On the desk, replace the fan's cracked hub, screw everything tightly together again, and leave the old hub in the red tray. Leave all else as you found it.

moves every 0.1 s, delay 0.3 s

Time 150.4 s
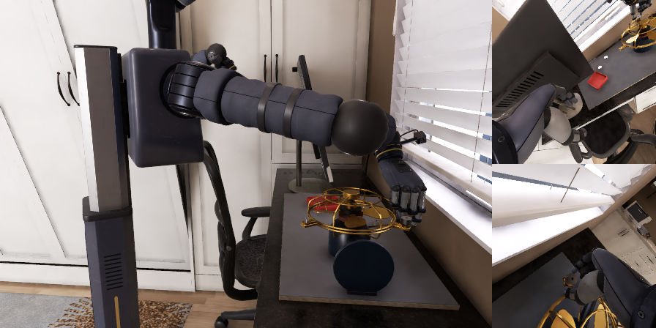C514 R586579435500600499517500401018t515523624i515570625m506543574r490540566l479539559e535519389 L495525571499600501400499509056t515489624i523417625m507418625r490460566l479461560e400501611

hold
Rt500505500i500496500
hold
Rt500505500i500496500
R498501500501499500500t500504500i500496500
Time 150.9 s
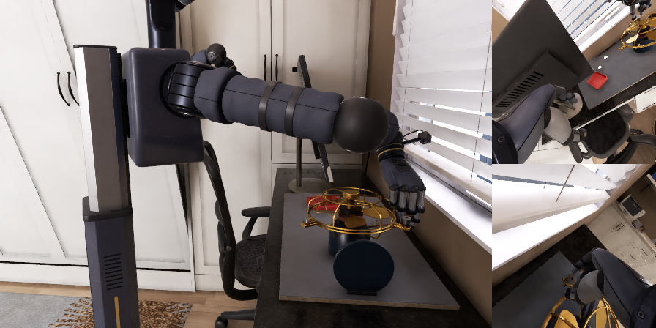C514 R586579435500600500513500401016t515525625i515569625m506543574r490540566l479539559e536519390 L495525570499600501400499509056t515489624i523417625m507418625r490460566l479461560e400501611

Rt500501500i500499500
R498501499500499500500t500507498i501494498m500500499r500500499
R498500499500496500500t501514496i502487496m500500497r500500497l500500497
R498500500500488499500t502519493i503482494l501500497
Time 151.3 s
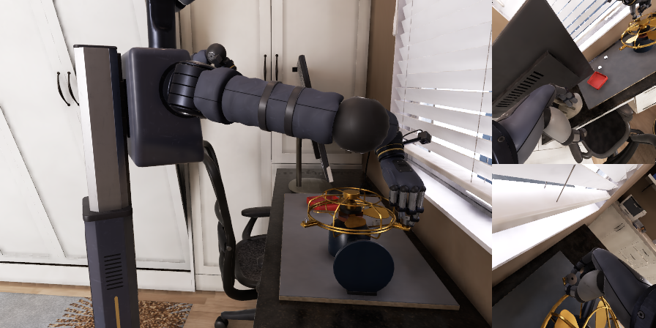C514 R586579435500600500514500401010t515529625i515566625m506543574r490540566l479539559e536519390 L495525570499600501400499509056t515489624i523417625m507418625r490460566l479461560e400501611

R498500500500477499500m500500497r500500497
R499500499500464500500t501518494m500500497r500500497l501501498
R499500499500455500500i502482494m500500497r500500497l500500498e493493487
R499500499500451500500m500500497r500500497l500500498
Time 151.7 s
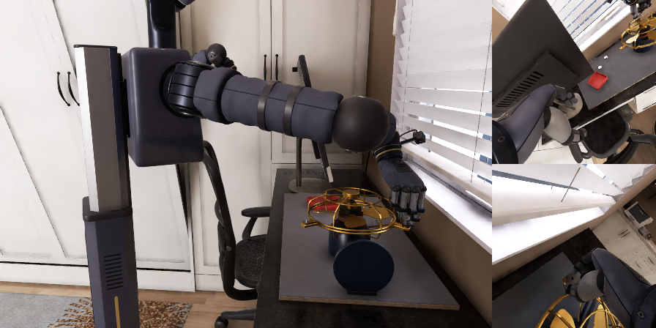C514 R586579435500600500527500404007t516532624i516564625m506543571r490540563l479539557e535518388 L495525571499600501400499509056t515489624i523417625m507418625r490460566l479461560e400501611

R499500499500450500500m500500497r500500497l500500498
R498500499501450500500
R498500500501450500500m500500497r500501498l500501498
R498501500501450500500
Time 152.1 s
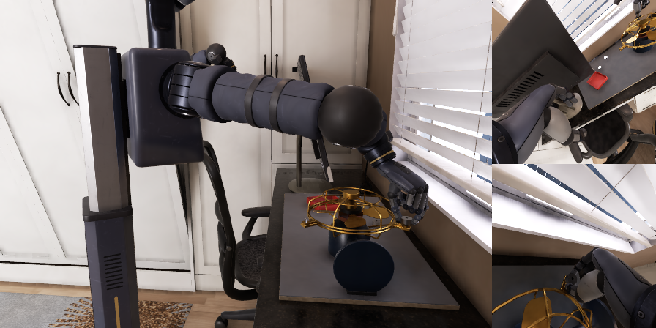C514 R586579435500600499587500450007t516531624i515563625m506543567r490540559l479540554e524514373 L495525570499600501400499509056t515489624i523417625m507418625r490460566l479461560e400501611

R498501499501452500500
R498501499501458500500m500501498r499501499l500501499
R498501500501463500500
R498501500501466500500
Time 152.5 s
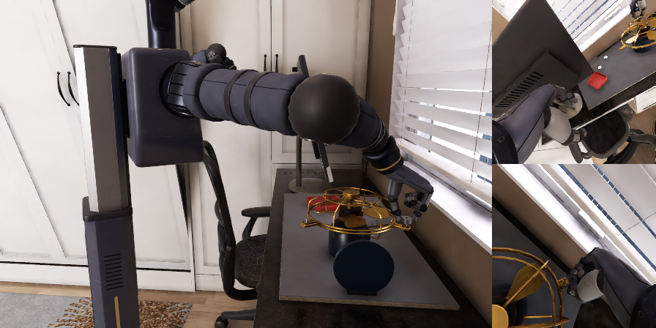C514 R586579435499600499597501522007t515531624i515564625m506543564r491541558l479541552e512510361 L495525570499600501400499509056t515489624i523417625m507418625r490460566l479461560e400501611

R498501499500467500500t503518494m500501500r500501499e521501514
R498500499500468500500
R498500500500467499500
R498501500500465500500
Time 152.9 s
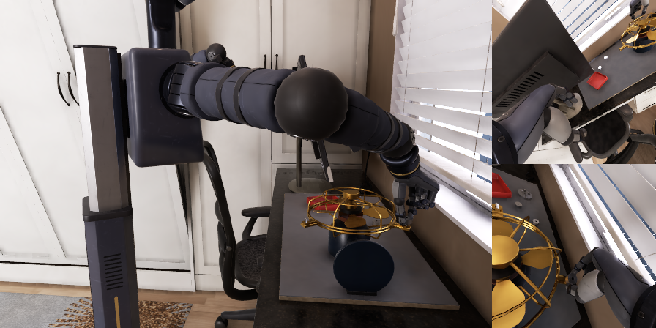C514 R586579435499600500573501569008t515531624i515564625m506544563r490542557l478542551e510509360 L495525570499600501400499509056t515489624i523417625m507418625r490460566l479461560e400501611

R498500500500463500500
R497500501501464500500e535518531
R497500500501469500500
R497501500501478500500
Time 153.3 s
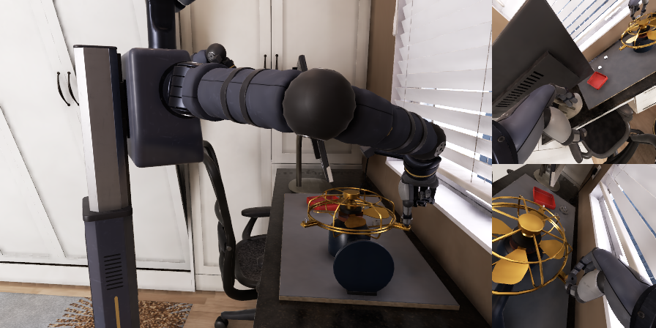C514 R586579435500600499536501593008t516531624i515564625m507545563r490542556l478542551e512509362 L495525570499600501400499509056t515489624i523417625m507418625r490460566l479461560e400501611

R498500500500489500500
hold
hold
hold
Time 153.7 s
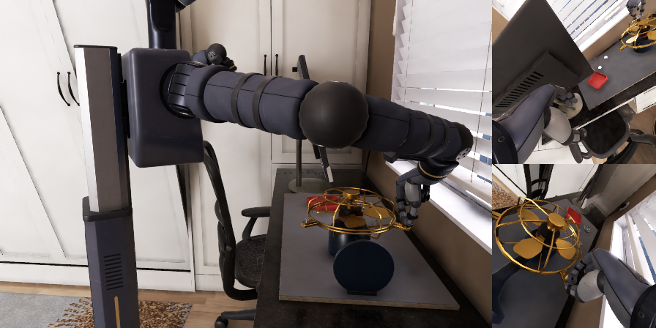C514 R586579435500600500496500600008t516531624i515563625m507545563r490542556l478542551e519513367 L495525570499600501400499509056t515489624i523417625m507418625r490460566l479461560e400501611

R498498500t501517495i503484495r500501499
R498494500t501516495i503485495
R497488500t500515496i502486496
R497485499t501514496i502487496
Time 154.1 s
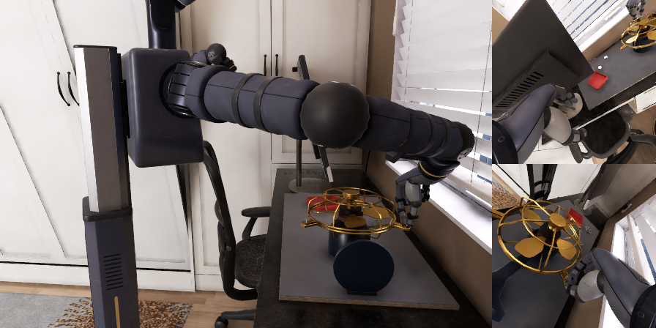C514 R586579435500600500496500600008t516531624i515563625m507545563r490542556l478542551e519513367 L495525570499600501400499509056t515489624i523417625m507418625r490460566l479461560e400501611

R498486499
R499490499i502487496
Rt501513496
hold
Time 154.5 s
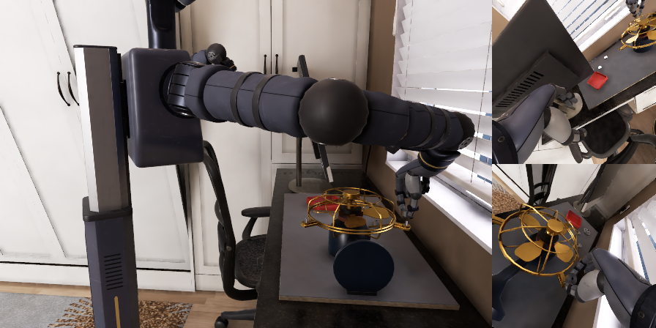C514 R586573435500600500496500600008t515531624i516564625m506545563r490543556l478542551e519512367 L495525570499600501400499509056t515489624i523417625m507418625r490460566l479461560e400501611

hold
R499498503
R500496510500502500500
R502497522500504500500
R504500533500505499500
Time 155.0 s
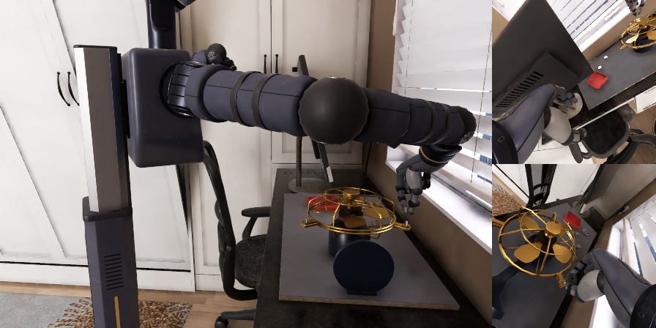C514 R586571435500600500496500600008t515531624i516564625m506545563r490543556l478542551e519512367 L495525570499600501400499509056t515489624i523417625m507418625r490460566l479461560e400501611

R506501544500507499500e536506540
R507500553500509500500
R508500556500510499500
R508503556500509499500
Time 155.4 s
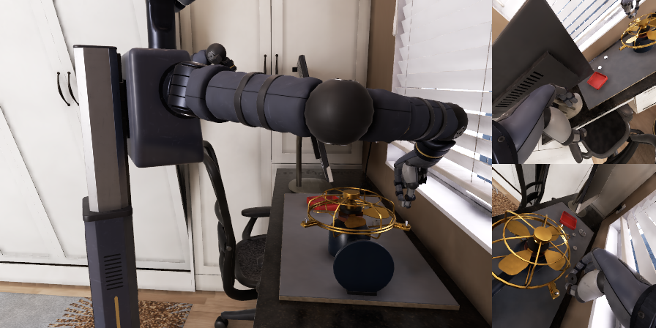C514 R588571446500600500502500600008t515531624i516564625m506545563r490543556l478542551e524512372 L495525570499600501400499509056t515489624i523417625m507418625r490460566l479461560e400501611

R507508555500509500500
R507515554500509500500t502512496i501488496e531509561
R506523551500509499500
R506528549500509499500
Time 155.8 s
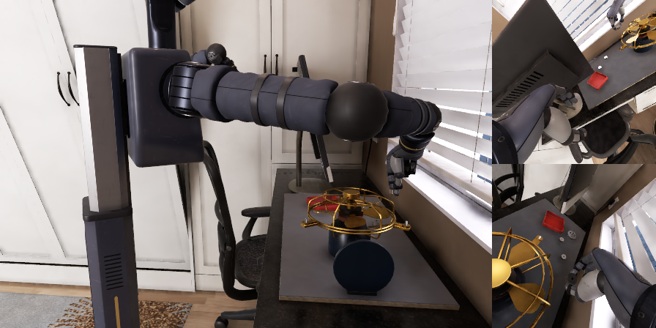C514 R592571468500600500514500599008t515531624i516564625m506545563r490543556l478542551e532513383 L495525570499600501400499509056t515489624i523417625m507418625r490460566l479461560e400501611

R505532547499508499500
R504533546500508499500
R502531545500507499500
R500529543500506499500
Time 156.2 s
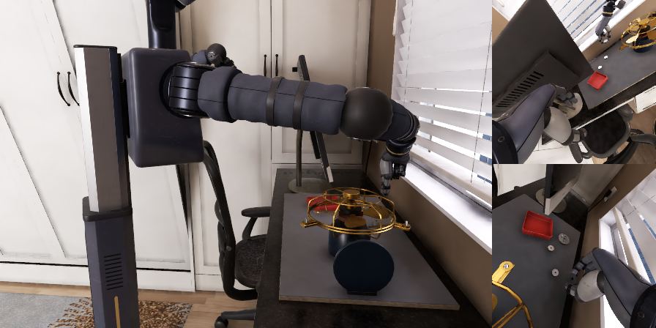C514 R596582494499600500529500596008t516531624i515564625m507545563r490543556l478542551e542517406 L495525570499600501400499509056t515489624i523417625m507418625r490460566l479461560e400501611

R498525537500505499500
R495523527500503499500e495522559
R493522516500501499500e492522549
R491521508e490524540
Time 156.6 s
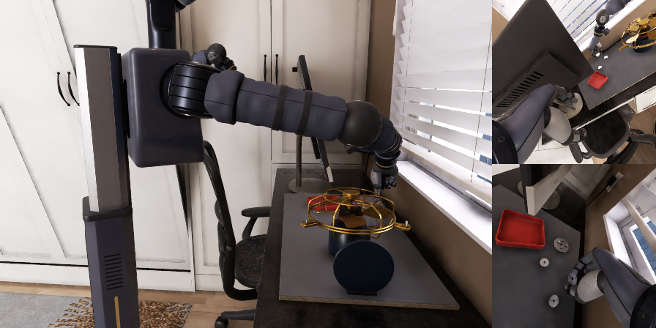C514 R598594512499600500537500593008t516531624i515564625m507545563r490543556l478542551e544523421 L495525570499600501400499509056t515489624i523417625m507418625r490460566l479461560e400501611

R488515504e491522534
R486507504e492517530
R486500505e493513528
R485497506
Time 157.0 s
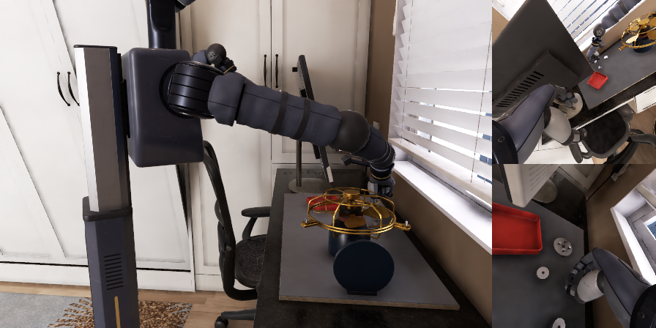C514 R600605519499600500541501591008t516531624i515564625m507545563r490543556l478542551e543528432 L495525571499600501400499509056t515489624i523417625m507418625r490460566l479461560e400501611

hold
hold
R485496506501497500500t500509498i502491498
Rt500503499i501497499
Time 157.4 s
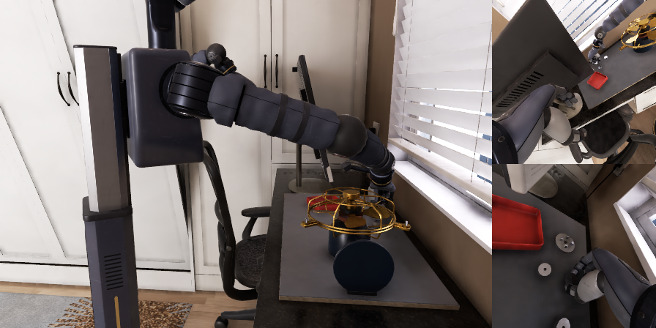C514 R600608519499600500542500591008t516531624i515564625m507545563r490543556l478542551e543530433 L495525571499600501400499509056t515489624i523417625m507418625r490460566l479461560e400501611

R484496507t500499500i500501500
Rt500498500i499502500
Rt500497500i500503500
Rt500496500i500504500
Rt500490500i500510500m500499505r500498504l501498502
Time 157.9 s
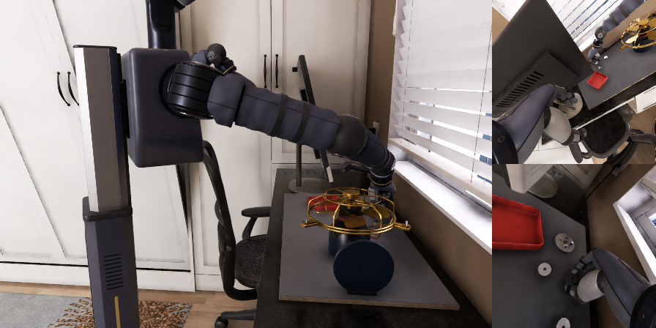C514 R600608519499600500542500591010t516530624i516565625m507545563r490543556l478542551e543530433 L495525570499600501400499509056t515489624i523417625m507418625r490460566l479461560e400501611

Rt499489501i500511501m500500506l501497503
Rt499490500i500510501m500500506r500498507l500498505
Rt498493500i499507501m500500506
Rt499498500i499506500m500499505r500500504l500500503 L499500499
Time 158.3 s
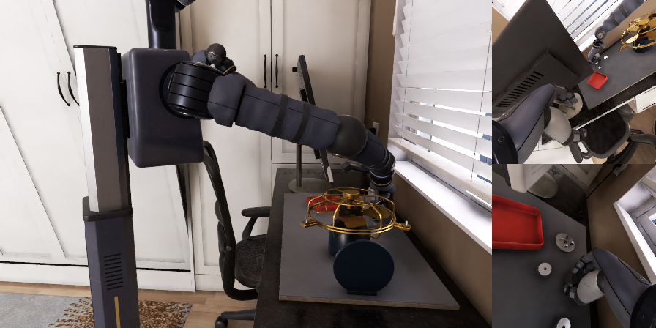C514 R600608519499600500542500591017t516525624i515569625m507545564r490542557l478541552e543530433 L495525570499600501400499509056t515489624i523417625m507418625r490460566l479461560e400501611

Rt500503500i499505500r500500502 L501501495
R485494508r500500502l501500502 L504503490500501500500
R485490507m500500501r500500502 L509505481500503500500
R485484506i500498500l500500502 L514508471499504499500
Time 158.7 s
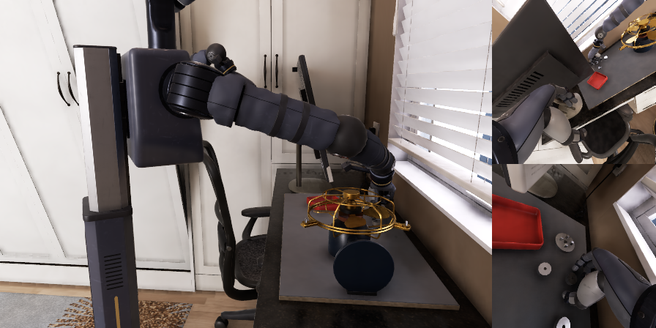C514 R600608518499600500542500591030t515515624i515578625m507544573r490540564l478539557e543530433 L495525570499600501400499509056t515489624i523417625m507418625r490460566l479461560e401501611

R486478503500498500500t500501500i500495500 L519511461499505499500
R487474499500499500500i500495500l500500501 L522513455500506500500
R489475488500502499500 L524513452500507500500
R489477474499505499500i500498500 L524513452500507499500e567500489
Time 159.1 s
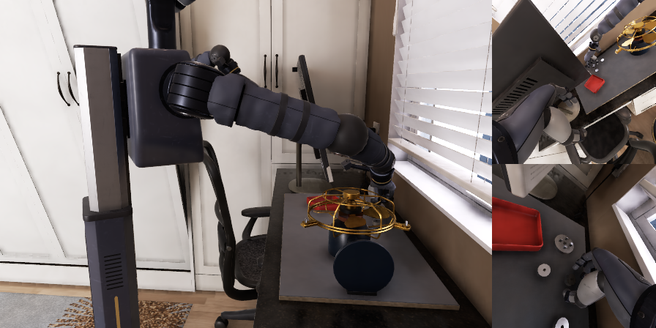C514 R600606519499600500542500591028t515519624i515580625m506544574r490540566l479539559e543529432 L500527563500600500401499513056t515489624i523417625m507418625r490460566l479461560e409500613

R488474463500507500500e501487479 L524514451500507499500
R486471457500509500500e500484475 L523513451500506499500
R486470455499510500500e496485472 L523514450499506500500
R488472453499511500500e494488473 L524515451499507500500
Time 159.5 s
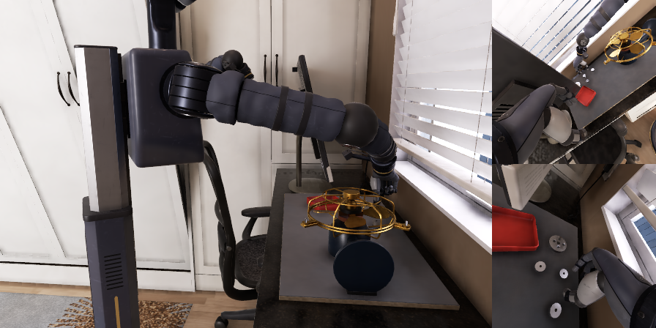C514 R600597512500600500547500588025t515519624i515575625m507544574r490540566l479539560e545522422 L511533543499600500403499522056t515489624i523417625m507418625r490460566l479461560e434499611

R489472452499511500500e492490474 L524515451500507500500
R489472451499511501500e491490476 L524515452500507499500
R489471451499511501500e490490478 L523514451500507499500
R489471452499510501500e488492478 L523514452500506500500
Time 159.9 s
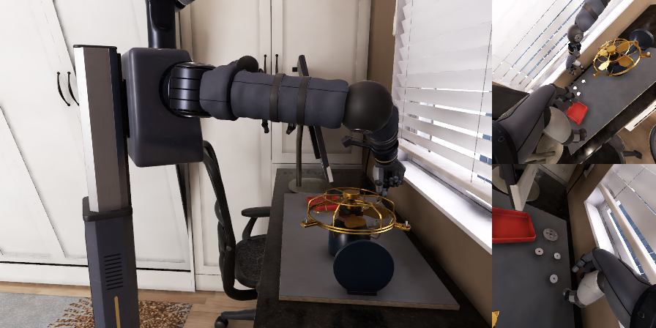C514 R595584493500600501560499580025t515519624i515574625m507544574r490540566l479539560e541511401 L522539522499600500405499532056t515489624i523417625m507418625r490460566l479461560e459499601

R489473452500510501500e487494480 L523514452499506499500
R489477450500511500500e486495482 L523515452499507499500
R489485448499512500500 L523515453500507500500
R489494446499512501500 L524514453500506500500
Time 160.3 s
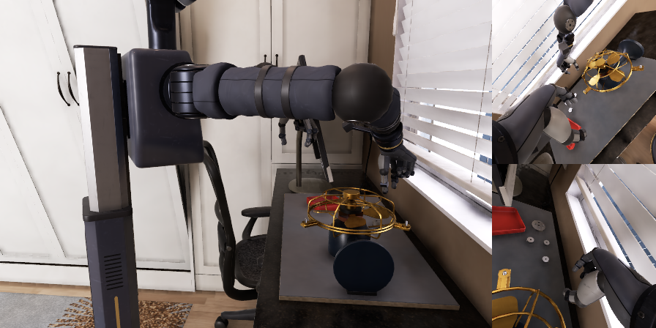C514 R592570472500600500572500570025t515519624i515574625m507544574r490540566l479539560e532506381 L534546502499600500409499541056t515489624i523417625m507418625r490460566l479461560e478502585

R489503445500512501500 L524514453500506499500
R488509445500512501500 L523514454500506499500
R488511446499512500500 L520513458499506499500
R488512447499511500500 L517511464499506499500
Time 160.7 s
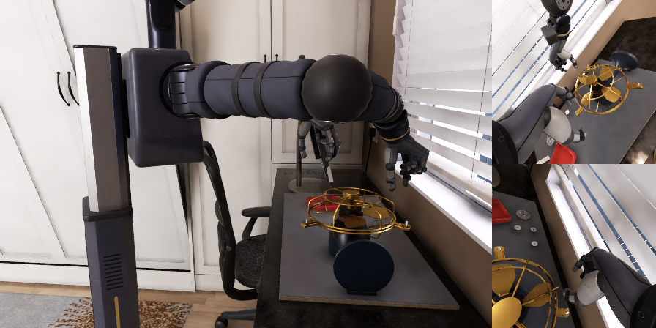C514 R588563450500600500583500556025t515519624i515574625m507544574r490540566l479539560e517505365 L545552481499600500413499550056t515489624i523417625m507418625r490460566l479461560e491506567

R488512447500511500500 L514509472500504499500
R488511448500512500500 L510507479500503500500
R489510452500511500500 L506505487499502500500
R490509457499510500500 L503502492
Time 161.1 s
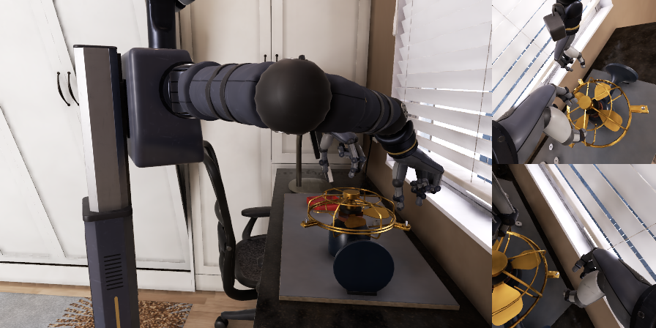C514 R583568423500600500592500538025t515519624i515574625m507544574r490540566l479539560e496507352 L556558461500600501419499558056t515489624i523417625m507418625r490460566l479461560e498510545

R492507467499508500500e504502502 L500501498
R493505476500506500500e509504503 Le500502495
R495503486500504500500e513503504
R497501494499502500500
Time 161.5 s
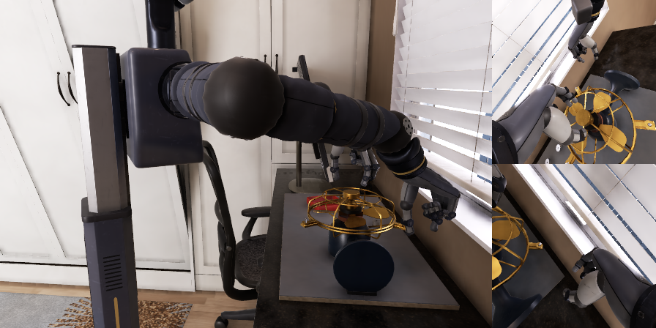C514 R580572404500600500597500524025t515519624i515574625m507544574r490540566l479539560e487506349 L560560454500600500420499560056t515489624i523417625m507418625r490460566l479461560e499512540

hold
R499499507 L498500508499501500500
hold
L499501509
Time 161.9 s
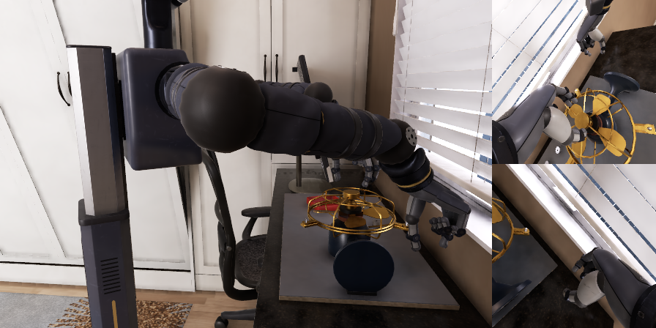C514 R578574393500600501598499518025t515519624i515574625m507544574r490540566l479539560e483507348 L559560453500600501420500560056t515489624i523417625m507418625r490460566l479461560e498511543

hold
R497500509499500501500
hold
L495501502500501500500
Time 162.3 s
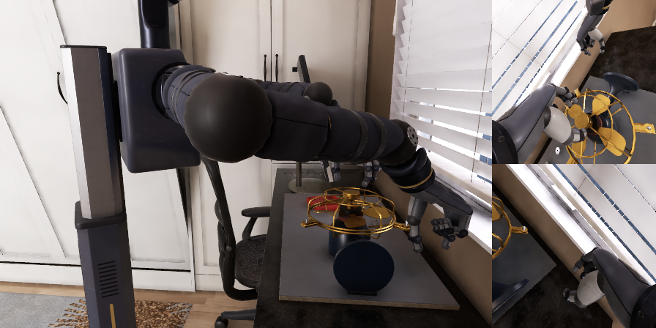C514 R579574393501600501598499517025t515519624i515574625m507544574r490540566l479539560e486507349 L560560453500600500420500561056t515489624i523417625m507418625r490460566l479461560e497512548

R497501506
hold
L491504498
L491509497
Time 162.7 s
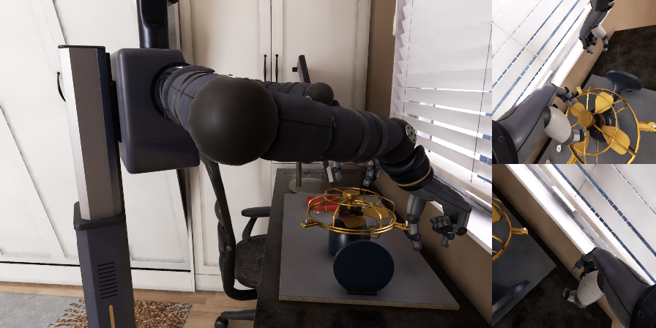C514 R579573394501600500599499517025t515519624i515574625m507544574r490540566l479539560e487507349 L561560456500600500419499559056t515489624i523417625m507418625r490460566l479461560e497512549

L492515498
L492518498
L493516499
L494511498
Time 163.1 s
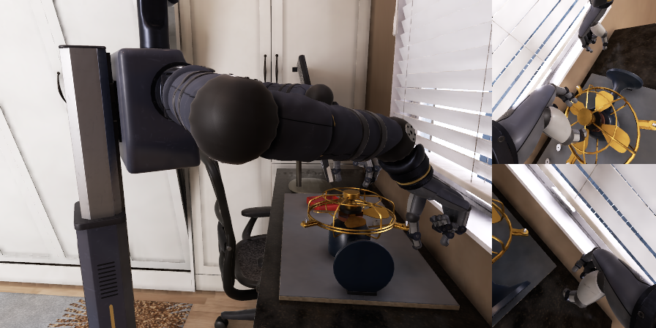C514 R579573394501600500599499517025t515519624i515574625m507544574r490540566l479539560e487507349 L561562456500600500420499559056t515489624i523417625m507418625r490460566l479461560e497513549

L494505499
L494502499
hold
hold
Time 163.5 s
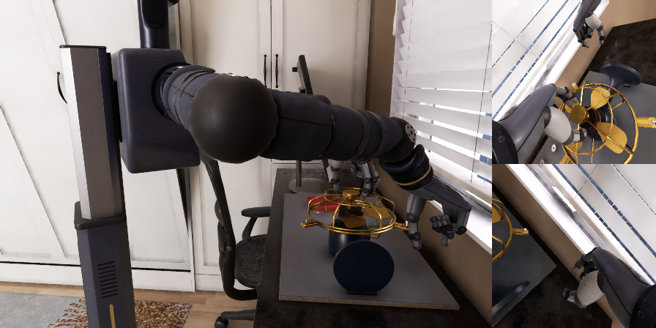C514 R579573394501600500599499517025t515519624i515574625m507544574r490540566l479539560e486507349 L560568456500600500420500560056t515489624i523417625m507418625r490460566l479461560e497517548

Lt500496500i500503500m499503500
Lt500488500i500512500m499512500
Lt500488500m500512500
Lt500497500i500502500m500502500
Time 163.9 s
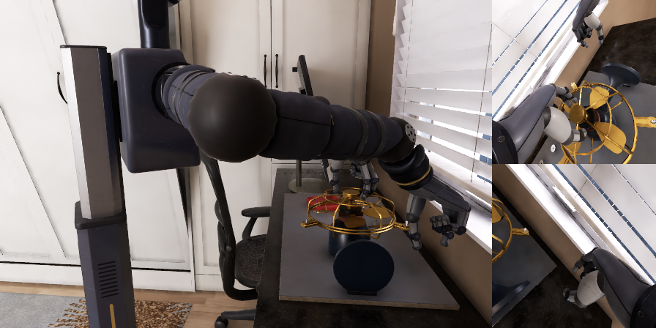C514 R579573394501600500599499517025t515519624i515574625m507544574r490540566l479539560e486507349 L560568456500600500420500560056t515488624i523418625m507417625r490460566l479461560e497517548

L496501501500500500500t501482496i499509498m500509497r500500498l500500498
Lt504463486i498520495m499519493r500500497
Lt506450474i498527491m499527489r500500497l501500497
L496501501t506454476m498525490r500500497
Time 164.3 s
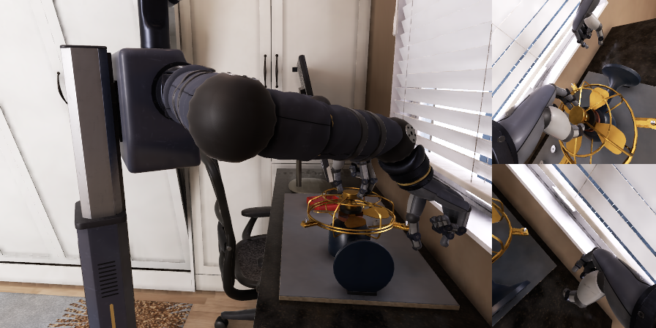C514 R579573394501600500599499517025t515519624i515574625m507544574r490540566l479539560e486507349 L560568455500600500420500560038t515479624i523426625m507425625r490460566l479461560e497517548

Lt505456479r500500497l501499498
Lt504461482i498523493m497521492r500500497l500500498
Lt503467487i499519495m498518494r500500497l500500498
Lt503474492i499515497m498514496r500500497l500500498
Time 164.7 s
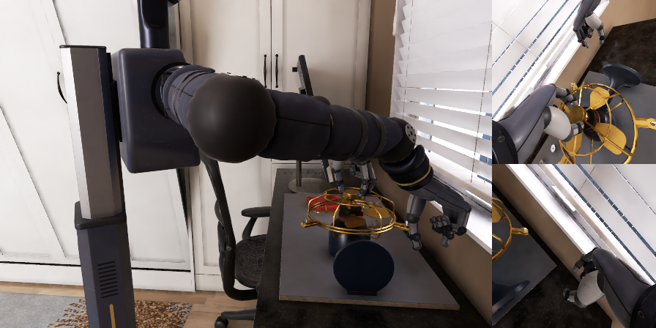C514 R579573394501600500599499517025t515519624i515574625m507544574r490540566l479539560e486507349 L560568455500600500420500559032t515474624i523428625m508427625r490460562l479460556e497517548

Lt502483495i500511498m498510497l500499498
Lt501488497i500508498m498508498r500499498l500499498
Lt501491498i500506499m498506499l500499498
L495499501t501489498i500507499
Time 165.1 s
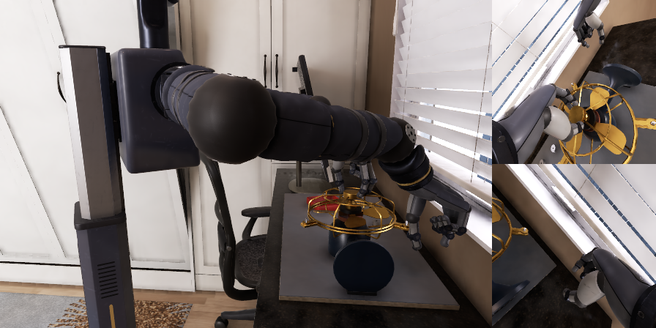C514 R579573394501600500599499517025t515519624i515574625m507544574r490540566l479539560e486507349 L560568455500600500420500560032t515475624i523428625m508427625r491460559l479460553e497517549

L495496502t502482495i500510498m498509497r499499499l500499499
L495494502t503475493i499513497m498512496
L494492501t503476493r499499499
L494491501t503475492i499514496m498514495r500498499
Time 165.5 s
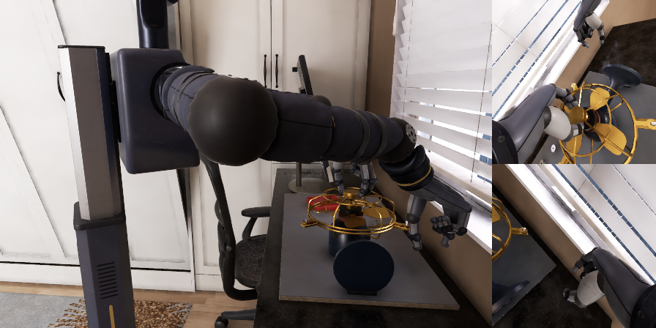C514 R579573394501600500599499517025t515519624i515574625m507544574r490540566l479539560e487507349 L560568455500600500420499559033t515476624i523428625m507428626r491459557l478459552e497517549

L494490500t503476493i500514497
L494487499
L493483499
L491480498t503478494i500512498m499512496
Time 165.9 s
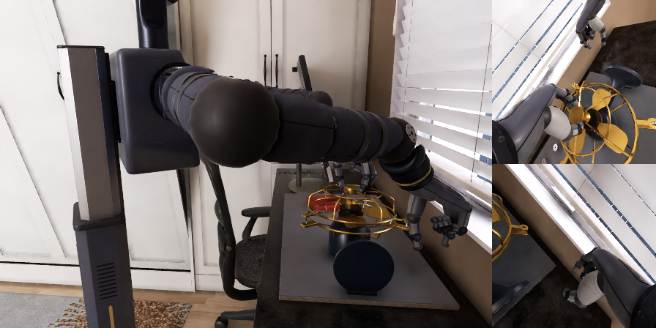C514 R579573394501600500599499517025t515519624i515574625m507544574r490540566l479539560e487507349 L561564456499600500419499559033t515476624i523429625m507428626r490457556l478458551e496515550

L490479496t502484496i500509498m499508497
L490484495t502486497i500508499e508488457
R496503505 L490490495t502485496i500508498e508491457
L490495495t502483496i500509498e508493457
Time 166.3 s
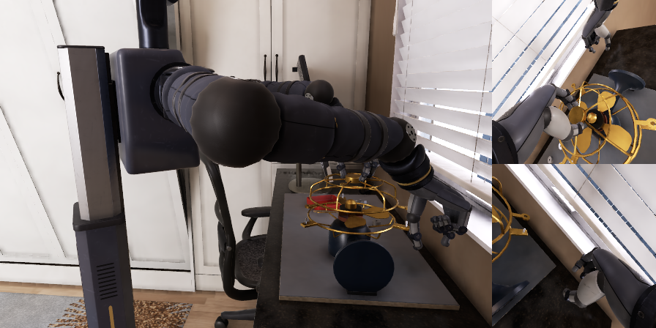C514 R579573394501600500599499517025t515519624i515574625m507544574r490540566l479539560e487507349 L561556457500600500419499558033t516476624i523429626m507428625r490457556l478458551e497511551

Le508499456
Lt502480495i500510498m498509497
hold
R496502505 L491499496
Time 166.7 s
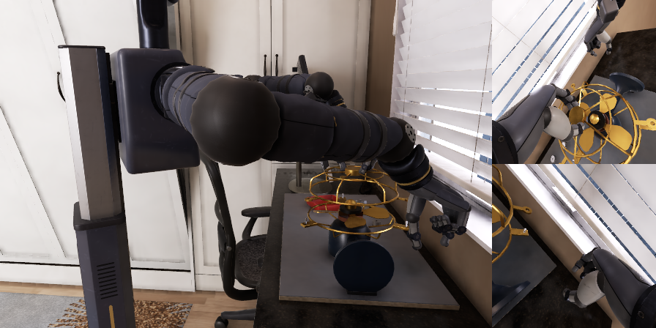C514 R579573394501600500599499517025t515519624i515574625m507544574r490540566l479539560e487507349 L561553457500600500419499558033t516477624i523429625m507428625r490457556l478458551e497509551

R496501508500501501500 L491495498
R494500512500503501500 L490490501
R492499521500506501500e508504503 L485490510500501500500
R490497529500510501500 L479493520500499500500e503492487
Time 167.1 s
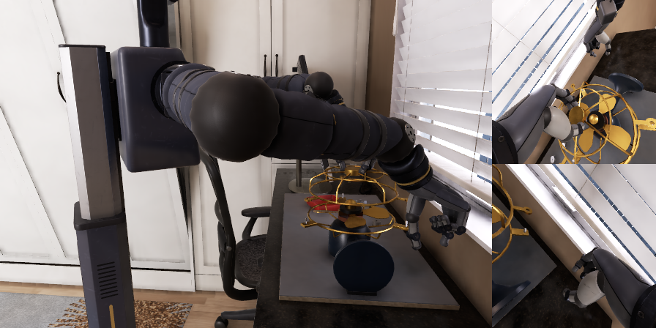C514 R579573395501600500599499517025t515519624i515574625m507544574r490540566l479539560e487506349 L561553456499600500419499559033t516476624i523429626m507428625r490457556l478458551e497509550

R487495539500513502500 L474494533500497499500
R486493546500516501500 L472494544500496500500
R486493550500518501500 L471494551499495500500
R486494551499518501500 L472495555499494500500e493494515
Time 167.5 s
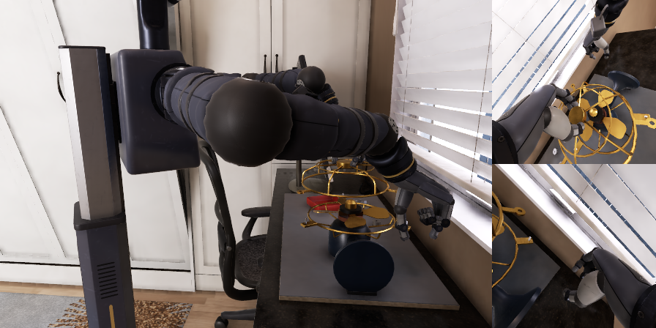C514 R575571405501600500600499501025t515519624i515574625m507544574r490540566l479539560e493508351 L554549464500600501418500557033t516476624i523429626m507428625r490457556l478458551e494507560

R486496550499518501500 L472495555500493501500e492492514
R486498549500518501500 L472495553500493501500e492491511
R485500547500519501500e533501528 L471494551500494501500
R485500544500519501500e532499532 L470493548501494500500t501480495
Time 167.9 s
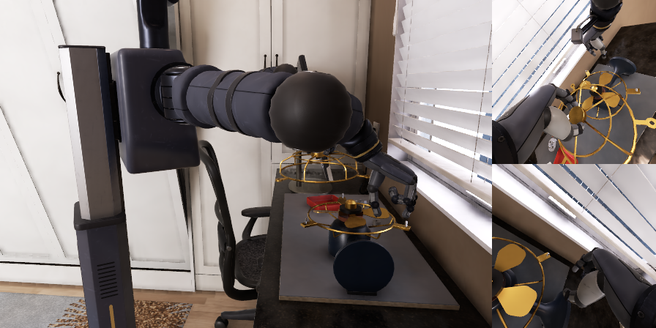C514 R570568422501600500597499478025t515519624i515574625m507544574r490540566l479539560e509506359 L543546484501600500414501551033t516476624i523429626m507428625r490457556l478458551e485506576

R486501537501517501500e526500530 L469492545501494500500
R486502527501515500500e522502529 L468492540501494501500
R487501515502512500500e519502530 L467490534502494501500
R488500505502509500500 L467488529503495500500
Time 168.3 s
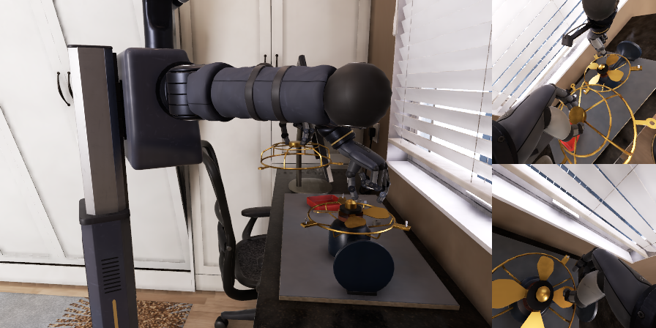C514 R565568445500600499588499452025t515519624i515574625m507544574r490540566l479539560e529505377 L530545509501600499409501542033t515476624i523429626m507428625r490457556l478458551e471504593

R491500502502506500500 L467489534502494500500
R495500508500504500500 L468492546501494500500
R497500511 L469495555500494501500
L470495558499494501500
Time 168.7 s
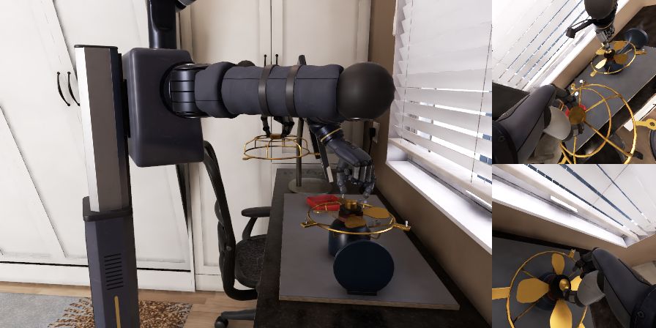C514 R561568453500600500578500438025t515519624i515574625m507544574r490540566l479539560e535506387 L518541528500600500406500534033t515476624i523429626m507428625r490457556l478458551e454502604

L469494555499494500500
L469492547500494500500
L469491543501494500500
L469491545501494500500
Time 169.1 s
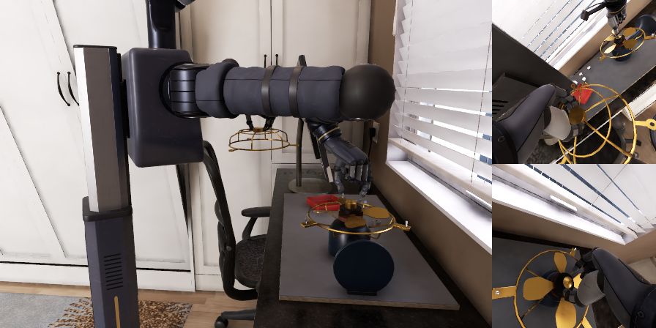C514 R561568457500600499577500436025t515519624i515574625m507544574r490540566l479539560e537506391 L505539552500600499403500525033t515476624i523429626m507428625r490457556l478458551e424503613

L471493548500494500500
R498500503 L474496546500494500500
L479496537500495500500
L483496526500497501500
